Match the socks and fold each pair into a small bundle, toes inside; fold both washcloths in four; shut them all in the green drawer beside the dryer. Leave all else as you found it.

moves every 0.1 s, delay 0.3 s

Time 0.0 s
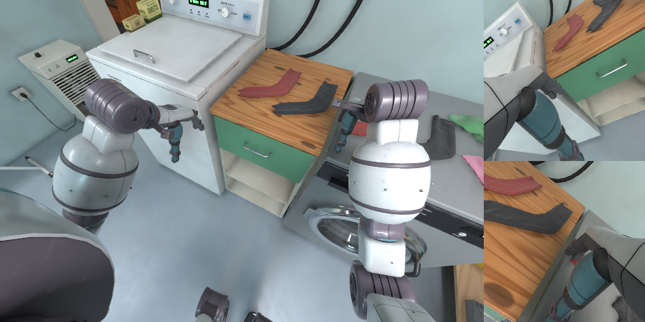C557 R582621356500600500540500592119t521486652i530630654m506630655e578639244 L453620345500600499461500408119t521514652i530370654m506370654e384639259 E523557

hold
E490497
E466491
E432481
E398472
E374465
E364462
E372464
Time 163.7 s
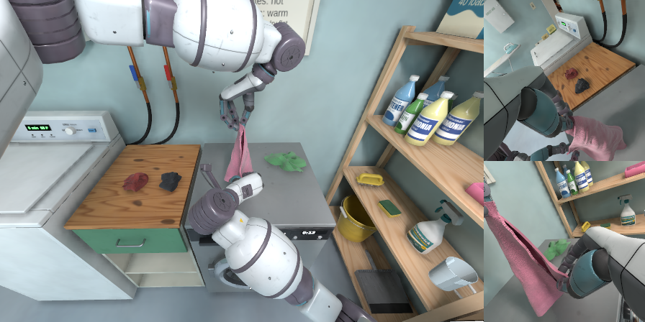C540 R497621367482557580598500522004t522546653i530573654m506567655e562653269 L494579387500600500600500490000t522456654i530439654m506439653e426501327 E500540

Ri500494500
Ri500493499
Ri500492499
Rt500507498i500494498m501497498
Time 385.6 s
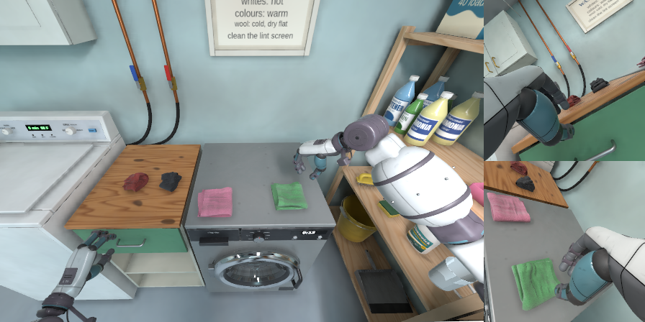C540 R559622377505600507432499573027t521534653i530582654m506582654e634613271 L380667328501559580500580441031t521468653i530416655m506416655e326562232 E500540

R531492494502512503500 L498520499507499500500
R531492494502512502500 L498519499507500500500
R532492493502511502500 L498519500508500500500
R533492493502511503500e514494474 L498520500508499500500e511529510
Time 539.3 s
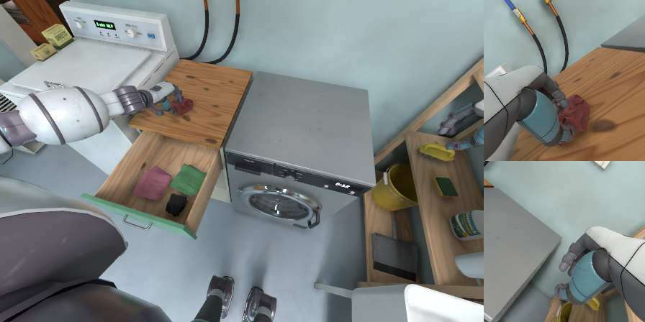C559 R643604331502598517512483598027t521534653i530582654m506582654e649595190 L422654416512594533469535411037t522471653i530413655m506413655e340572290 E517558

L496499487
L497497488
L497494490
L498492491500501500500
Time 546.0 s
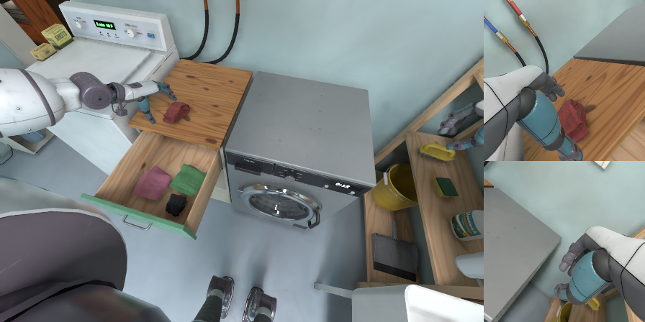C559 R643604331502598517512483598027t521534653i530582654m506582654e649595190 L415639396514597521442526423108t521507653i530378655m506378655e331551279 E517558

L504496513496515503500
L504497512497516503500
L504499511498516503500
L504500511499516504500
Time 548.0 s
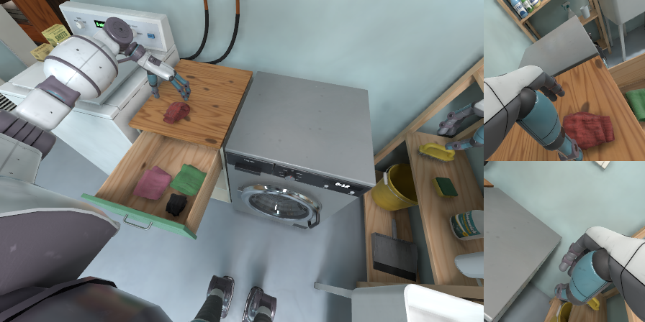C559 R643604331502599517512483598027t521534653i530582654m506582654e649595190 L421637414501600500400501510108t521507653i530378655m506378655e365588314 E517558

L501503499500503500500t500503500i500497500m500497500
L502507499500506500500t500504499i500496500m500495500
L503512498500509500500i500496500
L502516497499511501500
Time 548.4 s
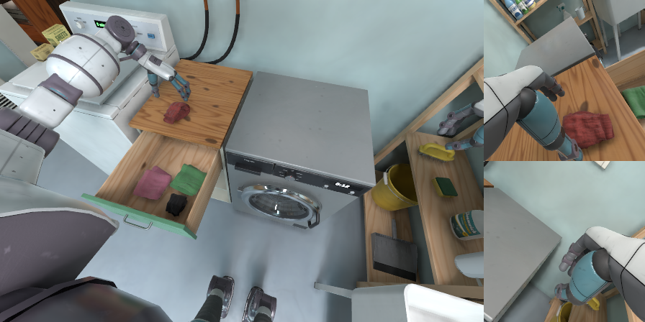C559 R643604331502598517512483598027t521534653i530582654m506582654e649595190 L421637414500600500401500513109t521507653i530377655m506378655e366588316 E517558

L502519497499513501500t500501500
L502520498500513500500t500501500
L501520500500511500500
L500521500500508500500
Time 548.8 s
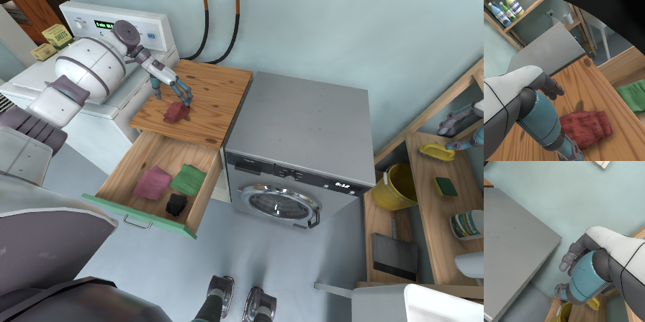C559 R643604331502598517512483598027t521534653i530582654m506582654e649595190 L422642413500600500403500526116t521510653i530374655m506373655e369590318 E517558

L500523500
L500524500e503505501
L501522499500500501500e502504500
L500516499
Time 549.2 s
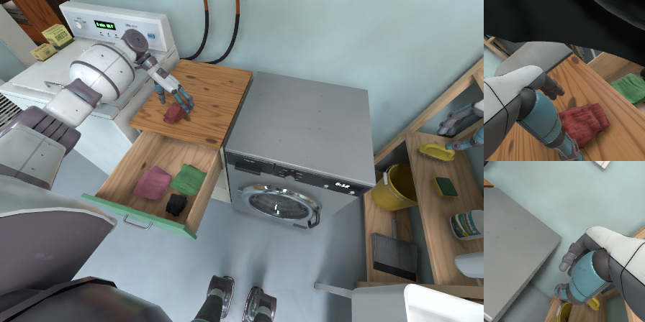C559 R643604331502598517512483598027t521534653i530582654m506582654e649595190 L423651413501600500408501539117t521511653i530375655m506373655e375592321 E517558

L500507500
L500503500
L500501500
hold
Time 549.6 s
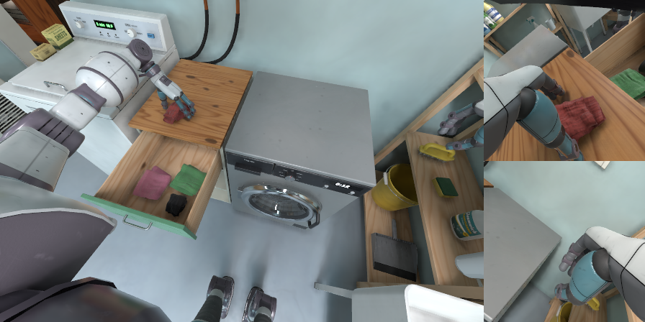C559 R643604331502598517512483598027t521534653i530582654m506582654e649595190 L423658413500600500408500539117t521511653i530375655m506373655e376594321 E517558

hold
Lt500497501i500501500m500503500
Lt500493501i500504500m500507500
Lt500490501i500507500m500510500
Lt500489500i500504498m500512500
Lt500491499m500512500
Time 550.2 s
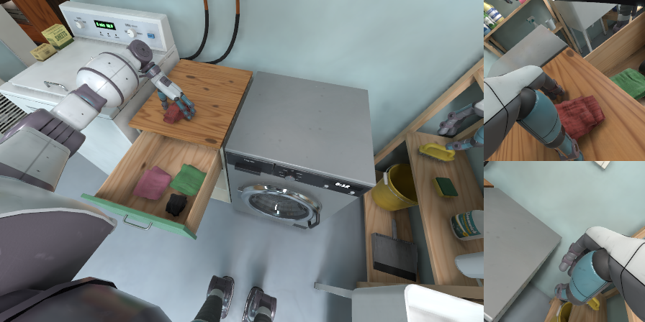C559 R643604331502598517512483598027t521534653i530582654m506582654e649595190 L423658413500600500408500539116t521511653i530376655m506373655e376594321 E517558

Lt500491499i500503498m500512500
Lt500491500i500506500m500512500
Lt500490500i500510500m500512500
Lt500489500i500511500m500512500
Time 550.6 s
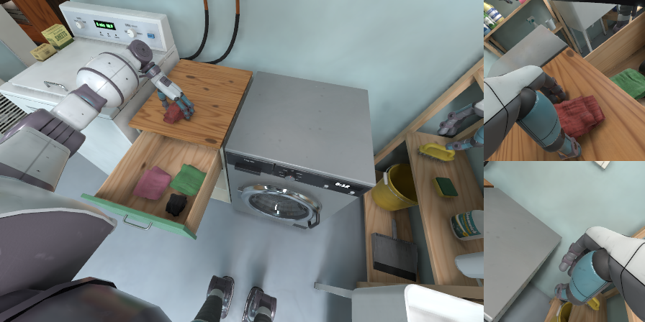C559 R643604331502598517512483598027t521534653i530582654m506582654e649595190 L423658413500600500408500539093t521498654i530384655m506385654e376594321 E517558

Lt500490500i500511500m500512500
Lt500490500i500511500m500511500
Lt500491500i500511500m500505500
Lt500502500i500502500m500500501
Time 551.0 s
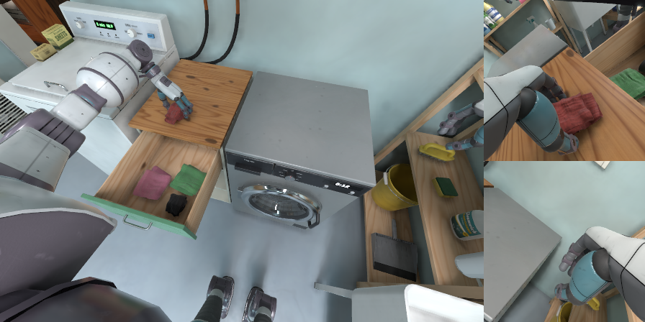C559 R643604331502598517512483598027t521534653i530582654m506582654e649595190 L422658413500600500408500539071t521487653i530394654m506399654e376594321 E517558

Lt500498500i500502500m500502500
Lt500494499i500504499m500505499
Lt501490499i500506500
Lt501491499i500506500m500505499
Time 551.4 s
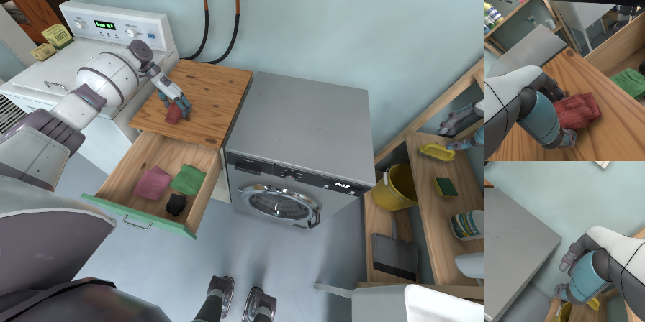C559 R643604331502598517512483598027t521534653i530582654m506582654e649595190 L422658413500600500408500539054t521480653i530404655m506407655e376594321 E517558

Lt500493499i500505500m500504500
Lt500494499i500505499m500505500
Lt500496500
Lt500499500i500502500m500503500
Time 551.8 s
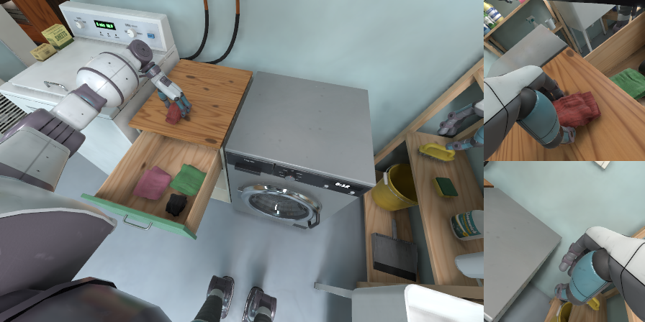C559 R643604331502598517512483598027t521534653i530582654m506582654e649595190 L423658413500600500408500539041t522472652i530409654m506413654e376594321 E517558

hold
L500500500t499502500m500502500
hold
Lt500502501i500499500
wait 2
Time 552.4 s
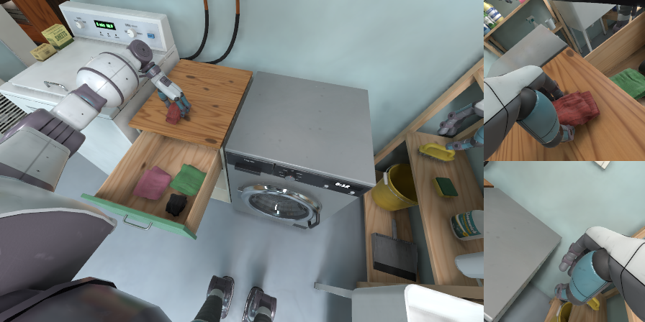C559 R643604331502598517512483598027t521534653i530582654m506582654e649595190 L423658413500600500408500539035t522471652i529413654m506417654e376594321 E517558

hold
hold
hold
hold
hold
L500500500
Lt500501500
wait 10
L499492500
L499484499
L499478499
L499479498
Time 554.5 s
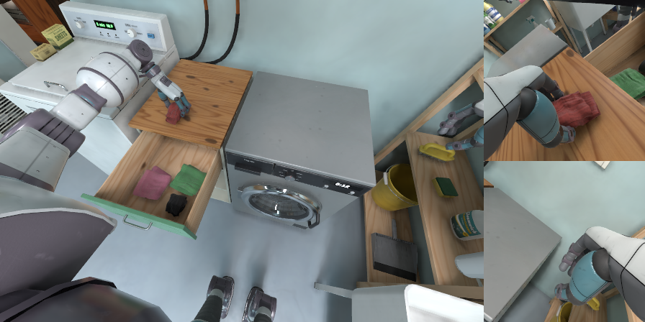C559 R643604331502598517512483598027t521534653i530582654m506582654e649595190 L423658413500600500408500539037t522473653i530412654m506418654e376594321 E517558

L499479498
L499480498
L499488499
L500495500
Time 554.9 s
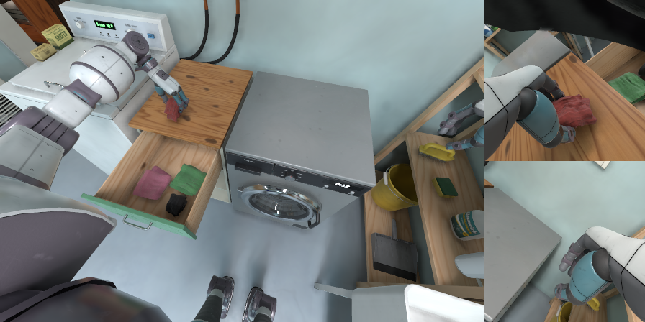C559 R643604331502598517512483598027t521534653i530582654m506582654e649595190 L422650412500600500408500539037t522473653i530412654m506418654e374592320 E517558

hold
hold
hold
hold
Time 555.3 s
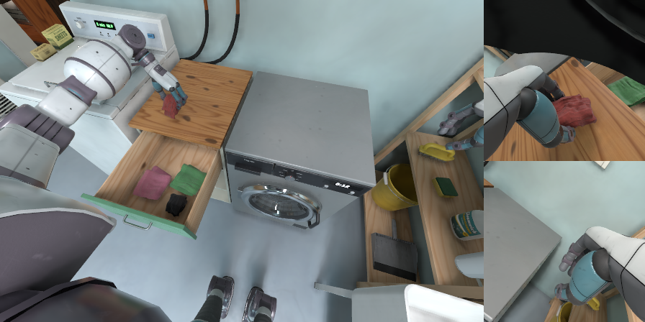C559 R643604331502598517512483598027t521534653i530582654m506582654e649595190 L422646412500600500408500539037t522473653i530412654m506418654e373590320 E517558

hold
hold
hold
hold
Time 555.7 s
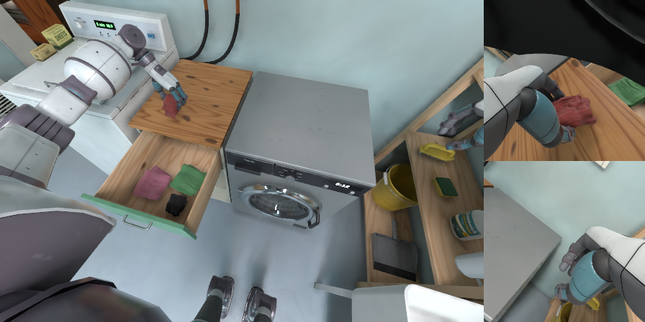C559 R643604331502598517512483598027t521534653i530582654m506582654e649595190 L422646412500600500408500539037t522473653i530412654m506418654e373590320 E517558

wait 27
L498499496500498499500
L495497490500496499500
L491495483500493499500
L489492479500490499500
L487493476500488498500
L486493474500487497500
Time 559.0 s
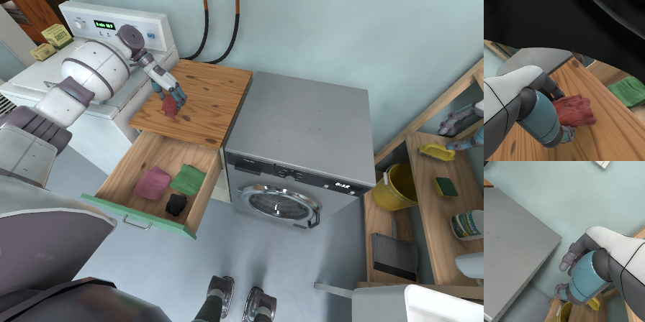C559 R643604331502598517512483598027t521534653i530582654m506582654e649595189 L421645410500600500407501537037t522473653i530412654m506418654e370590318 E517558

L486495474499487497500e464485464
L486495474499486497500
L486496476499486497500
L486498477500486497500
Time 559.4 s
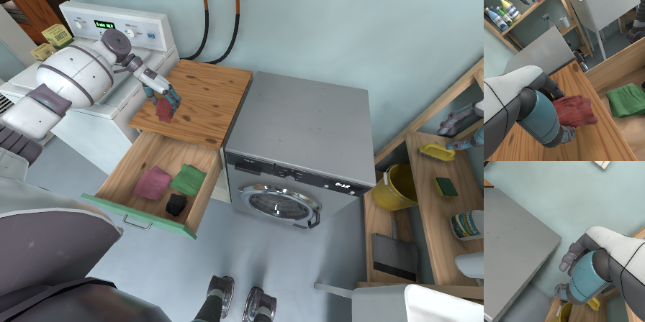C559 R643604331502598517512483598027t521534653i530582654m506582654e649595190 L417642401502600500403502522037t522473653i530412654m506418654e358588306 E517558

L487499478500487497500
L487499479500487498500
L488500480500487498500
L488501480500487497500e477444479
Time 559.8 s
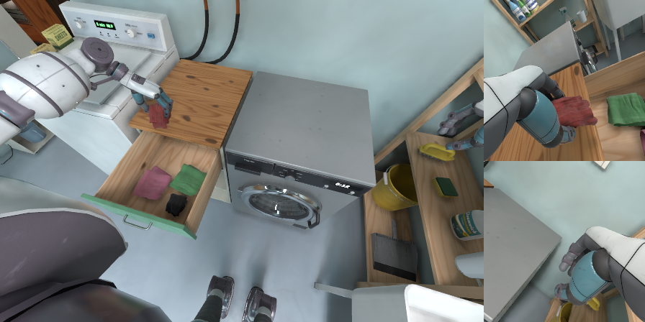C559 R643604331502598517512483598027t521534653i530582654m506582654e649595190 L411641391505600500400505503037t522473653i530412654m506418654e344579293 E517558

L488504480501487497500e481430486
L487505481501486497500
L489507481501486497500
L488509481501487497500
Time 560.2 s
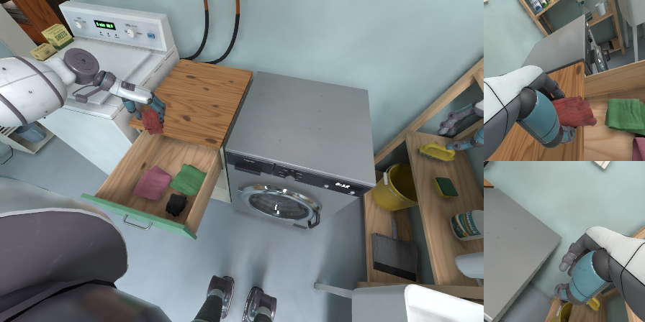C559 R643604331502598517512483598027t521534653i530582654m506582654e649595190 L406641383508600501401508485037t522473653i530412654m506418654e334563282 E517558

L487510482501487498500
L486512483501486498500
L487512485501486498500e497485487
L488512487501487498500e495496485
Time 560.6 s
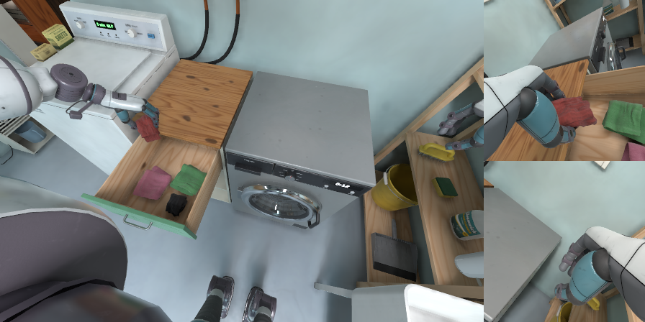C559 R643604331502598517512483598027t521534653i530582654m506582654e649595190 L402643375511599504407512466037t522473653i530412654m506418654e332533281 E517558

L491511490501489498500e495503487
L493509494501490498500e495503487
L494510495500491499500e495508488
L495510496500492499500e495510488
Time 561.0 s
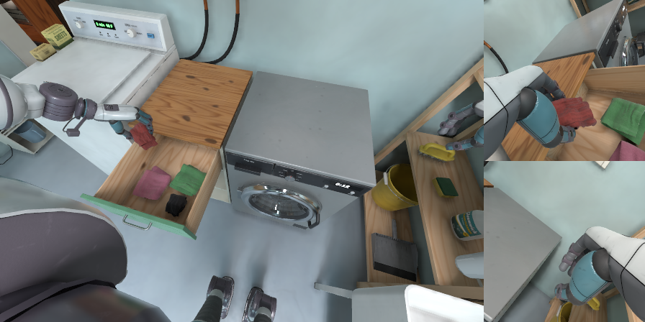C559 R643604331502599517512483598027t521534653i530582654m506582654e649595189 L397648369512599508415514449037t522473653i530412654m506418654e331525277 E517558

L496507499501492499500e495510488
L496510498501492499500e496511490
L496510498501493499500e497511492
L496509499501494499500e497510492
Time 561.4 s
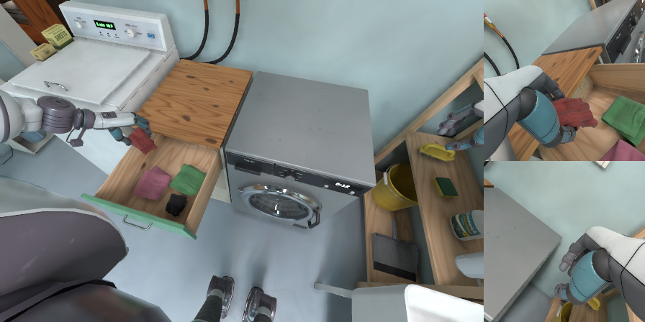C559 R643604331502598517512482598027t521534653i530582654m506582654e649595190 L394652367513599510423517439037t522473653i530412654m506418654e329527272 E517558

L497509500501494500500e497511492
L497509500501494500500e497513491
L497510499501494500500
L497509499502494499500
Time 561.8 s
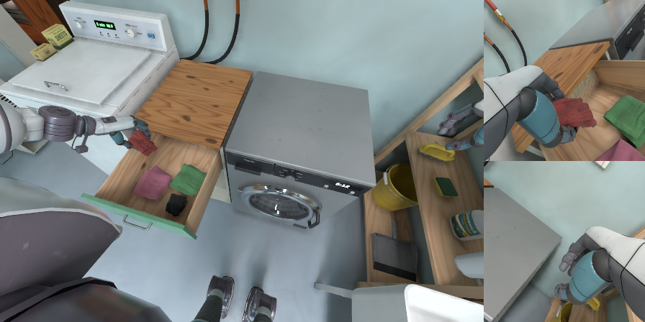C559 R643604331502598517512483598027t521534653i530582654m506582654e649595190 L393656367514598513429518432037t522473653i530412654m506418654e328532269 E517558

L497509499501494499500
L498510500501495499500
L498511500501495500500
L498510500501495500500
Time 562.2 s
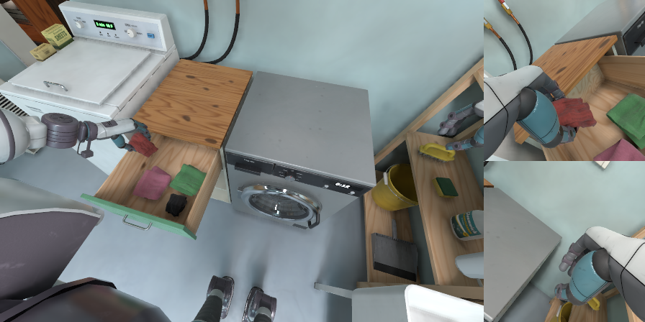C559 R643604331502598517512483598027t521534653i530582654m506582654e649595189 L392659367513598515435520426037t522473653i530412654m506418654e326536266 E517558

L498510499501495499500
L498510500501495499500
L498510500501496499500
L498510499501496500500
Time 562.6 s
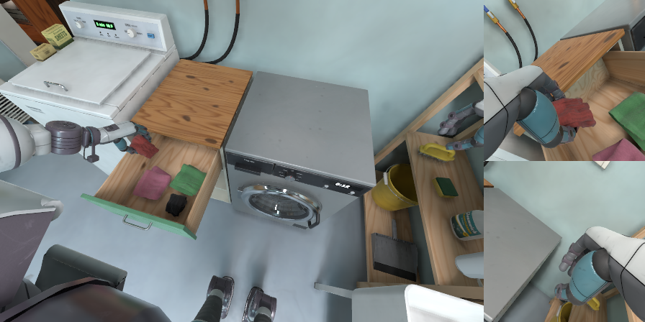C559 R643604331502598517512483598027t521534653i530582654m506582654e649595190 L391663367512598517441521422037t522473653i530412654m506418654e326541264 E517558

L499510499501496500500
L499510499500495500500
L498510500500495500500e501506502
L497510500501495500500e502498511
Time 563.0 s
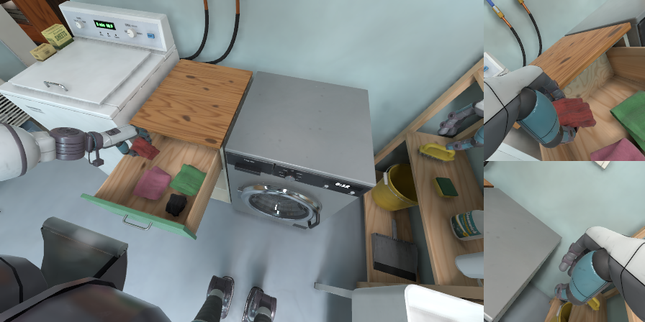C559 R643604331502598517512483598027t521534653i530582654m506582654e649595190 L390667367512597519446523419037t522473653i530412654m506418654e326547261 E517558

L499511501501496499500e503492517
L500511501502496499500e503491519
L501513499501495499500e504494520
L500513499501495499500e504496516
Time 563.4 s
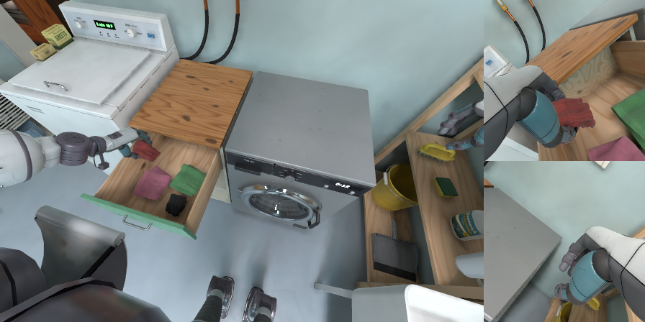C559 R643604331502598517512483598027t521534653i530582654m506582654e649595190 L389671367511597520451523416037t522473653i530412654m506418654e326549261 E517558

L499512501501495499500
L499520502501495499500
L500530504500493500500
L501537511500493500500e519508547
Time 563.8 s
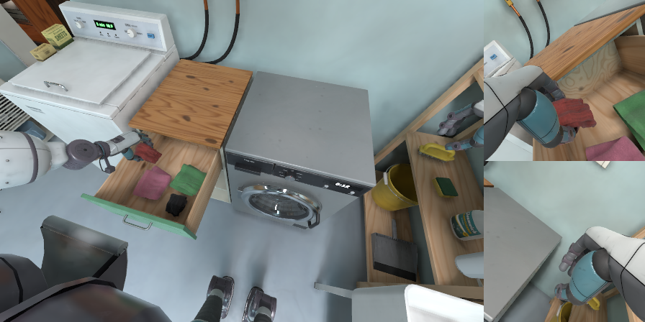C559 R643604331502599517512483598027t521534653i530582654m506582654e649595190 L389676367511597522457525413037t522473653i530412654m506418654e327547268 E517558

L502540516500494501500e520517545
L503543519500495500500e522525543
L505544522500495500500e524530542
L505538520500495500500e520529530
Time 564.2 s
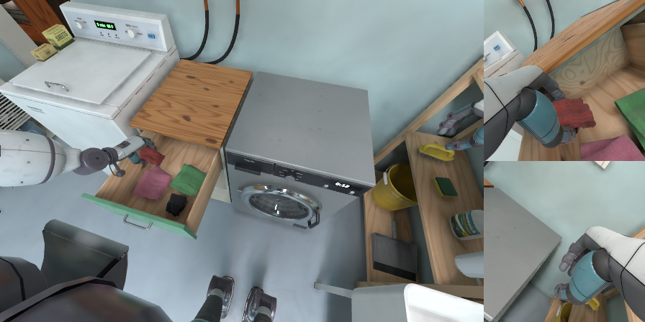C559 R643604331502598517512483598027t521534653i530582654m506582654e649595190 L389685369510597524464526410037t522473653i530412654m506418654e332547282 E517558

L503525514e512521516
L501510507e505510506
hold
hold
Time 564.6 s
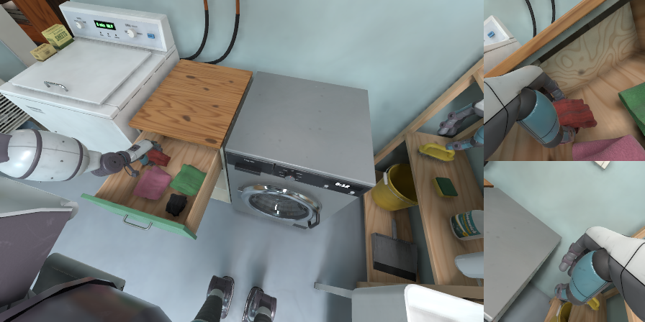C559 R643604331502599517512483598027t521534653i530582654m506582654e649595190 L390701376509597524470525408037t522473653i530412654m506418654e340557296 E517558

hold
L500501500
hold
hold
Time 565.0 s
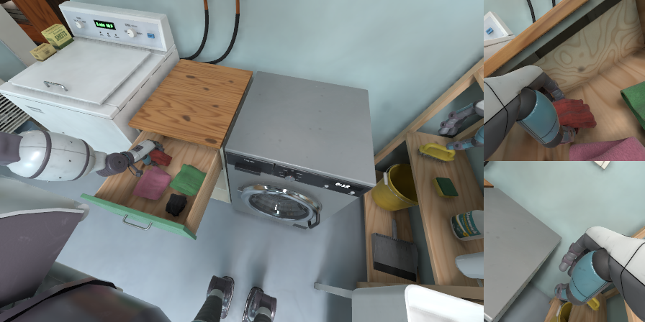C559 R643604331502598517512483598027t521534653i530582654m506582654e649595190 L390703378508597524471526408037t522473653i530412654m506418654e341559297 E517558

hold
hold
hold
hold
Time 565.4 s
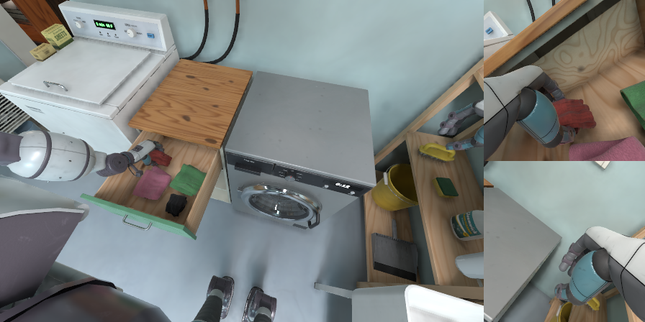C559 R643604331502598517512483598027t521534653i530582654m506582654e649595189 L390703378508597524471526408037t522473653i530412654m506418654e341559297 E517558

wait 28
L501502504
L502505508
L504508513e506511505
L505510516499499501500
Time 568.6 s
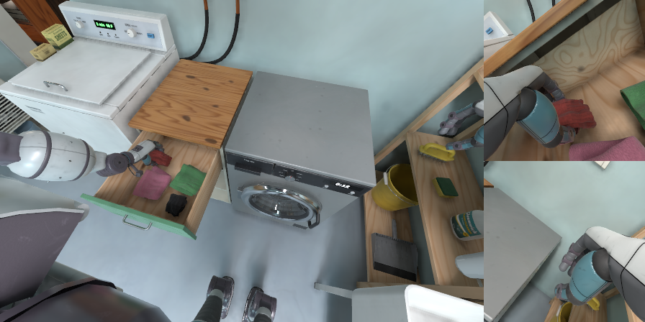C559 R643604331502598517512483598027t521534653i530582654m506582654e649595190 L390703378508597524471526408037t522473653i530412654m506418654e341559297 E517558

L505511518498499501500
L507511519
L506509520498500501500
L507508520497500501500
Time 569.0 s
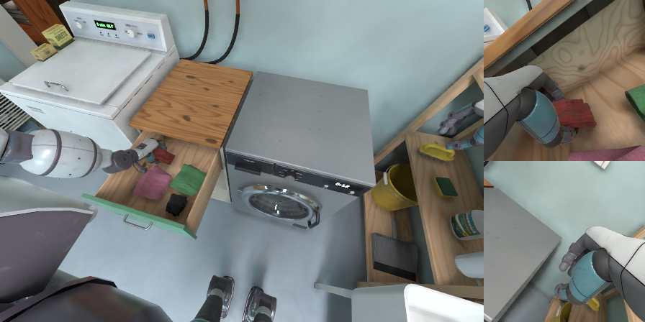C559 R643604332502598517512483598027t521534653i530582654m506582654e649595190 L392707383507597523471525407037t522473653i530412654m506418654e343563300 E517558

L505509519496500501500
L504512515497500501500
L503513510498500501500
L502511505498500501500
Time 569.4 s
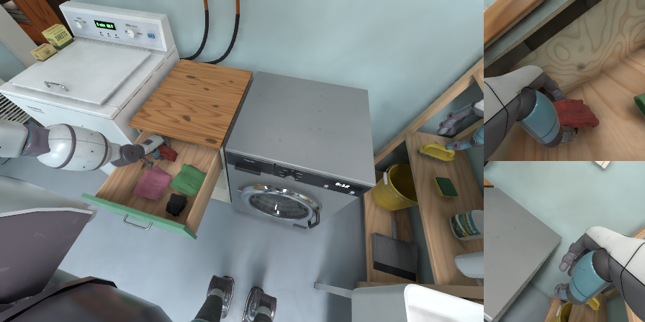C559 R643604331502598517512483598027t521534653i530582654m506582654e649595190 L395711391507598520471521407037t522473653i530412654m506418654e348567305 E517558

L501506503
hold
hold
hold
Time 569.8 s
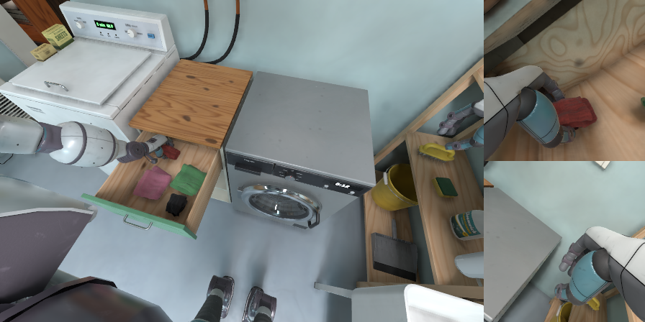C559 R643604331502598517512483598027t521534653i530582654m506582654e649595190 L396716395506599516471517406037t522473653i530412654m506418654e353570310 E517558

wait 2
Lt500503501i500497501m500496501
Lt499515501i500485502m500482502
Lt500522501i500474501m500474502
Lt500524500i500474500m500470500
Lt500525499i500484499m500479499
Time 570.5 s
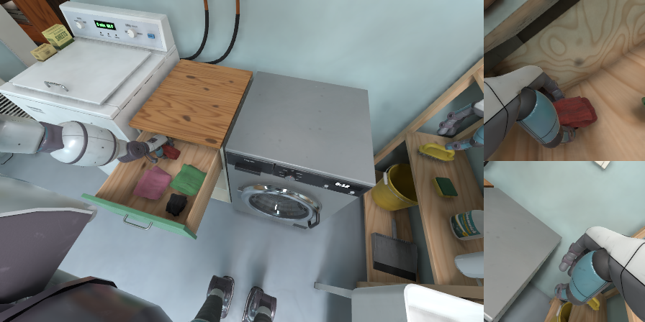C559 R643604331502598517512483598027t521534653i530582654m506582654e649595190 L396716395505599516471517406038t522473653i530411654m506417654e353571310 E517558

Lt500525497
Lt500522497m500496499
Lt500518496
hold
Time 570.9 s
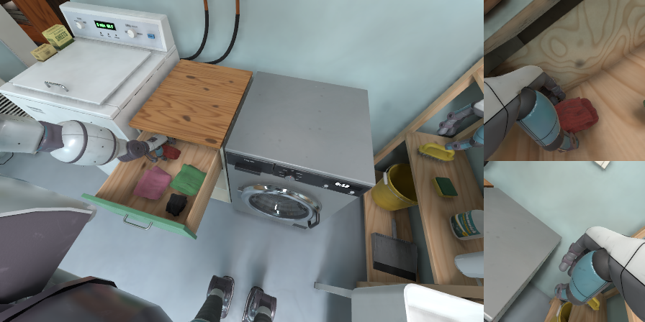C559 R643604332502598517512483598027t521534653i530582654m506582654e649595190 L396715396505599516471517406086t522491654i530383655m506386655e353570310 E517558

hold
Lt500493502m500501500
Lt500486503i500502500m500502500
Lt500483503i500504500
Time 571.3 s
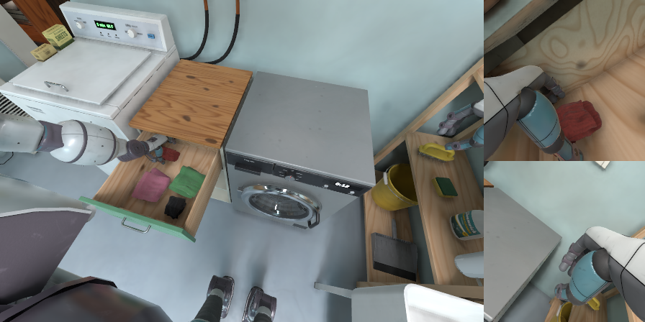C559 R643604331502598517512483598027t521534653i530582654m506582654e649595190 L396715395505599515471516406108t522511651i530382655m506382655e353570311 E517558

Lt500484503m500502500
Lt500495501i500498500m500498500
L500503501
Lt499500500
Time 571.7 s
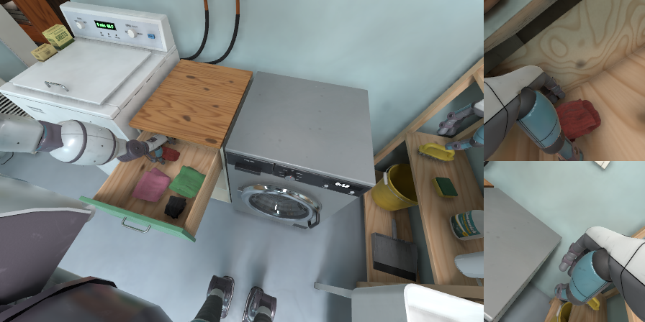C559 R643604331502598517512483598027t521534653i530582654m506582654e649595190 L395715395505599515471516406102t522506653i530384655m506384655e353570311 E517558

hold
hold
hold
hold
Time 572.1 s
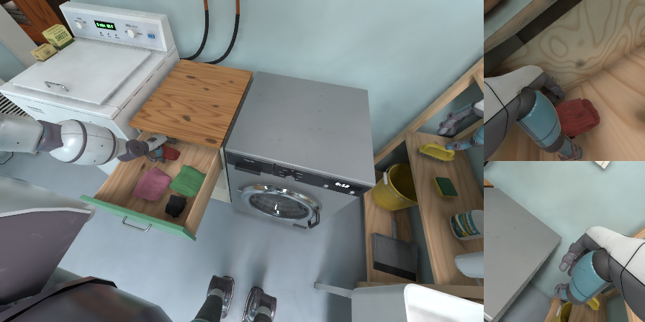C559 R643604331502598517512483598027t521534653i530582654m506582654e649595190 L395715395505599515471516406100t522503653i530382655m506382655e353570311 E517558

L500503500t499498500
hold
hold
L500502500t499498500
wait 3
Le498506495
Le495509490
Lt499497500e494511488
Le494511487
Le494512487
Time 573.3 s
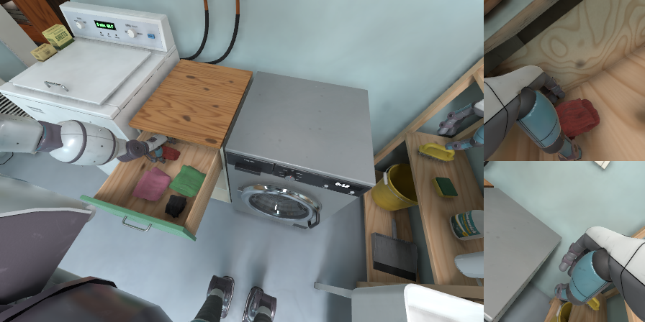C559 R643604331502598517512483598027t521534653i530582654m506582654e649595190 L396715395505599515471516406100t521503653i530382655m506382655e352570310 E517558

L500502500e495512487
Le495511487
Le496511487
Lt500499501e496511488
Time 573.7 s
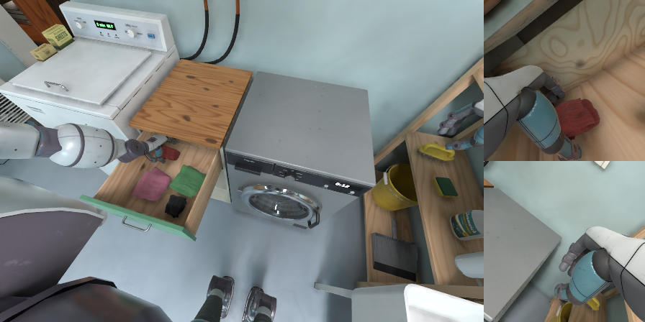C559 R643604331502598517512482598027t521534653i530582654m506582654e649595190 L396715395505599515471516406099t521502653i530382655m506382655e350573305 E517558

Le496511488
Lt500500501e496511488
Le497512488
Lt500501500e497512488
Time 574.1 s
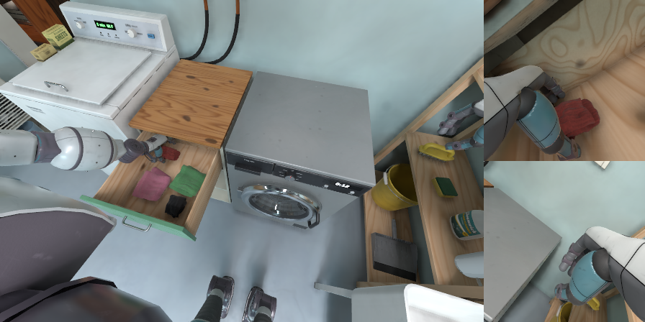C559 R643604331502598517512483598027t521534653i530582654m506582654e649595190 L396715395505599515471516406098t521501653i530382655m506382655e348577301 E517558

Lt500502500e498512488
Le498512488
Lt500503499e498513487
Le498512488
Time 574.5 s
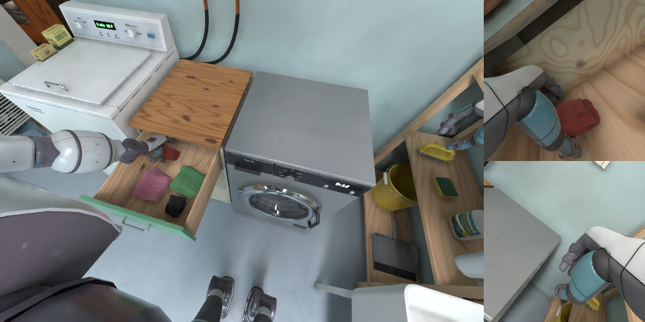C559 R643604331502598517512482598027t521534653i530582654m506582654e649595190 L395715395505599515471516406098t521500654i530382655m506382655e347579297 E517558

Le499512488
L501501500502500500500t500503499
L500498499503500499500t500503499
L500494498505500499500
